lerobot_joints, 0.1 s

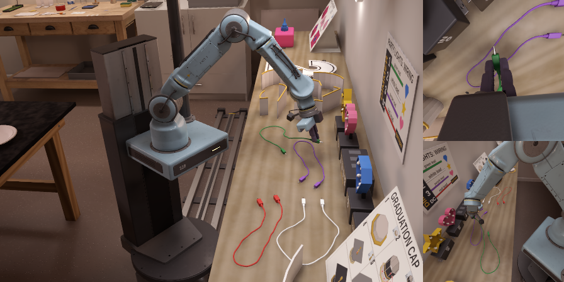R joints -37 38 1 104 -31 25 40, 531 322 107, 33 6 -94, 21 -98 1, 11. Torso joints 494. Base. Camera 1307 -904 888, -65 59 -48, 70 72 -7
{"j1.pos": -36.6, "j2.pos": 38.4, "j3.pos": 0.8, "j4.pos": 103.7, "j5.pos": -31.0, "j6.pos": 25.5, "j7.pos": 40.2, "grip.pos": 15, "t1.pos": 493.7, "forward.pos": 0.0, "left.pos": 0.0, "turn_left.pos": 0.0}

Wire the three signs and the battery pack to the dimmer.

{"j1.pos": -23.5, "j2.pos": 40.5, "j3.pos": 12.8, "j4.pos": 100.2, "j5.pos": -32.8, "j6.pos": 25.7, "j7.pos": 20.8, "grip.pos": 0, "t1.pos": 493.7, "forward.pos": 0.0, "left.pos": 0.1, "turn_left.pos": 0.0}
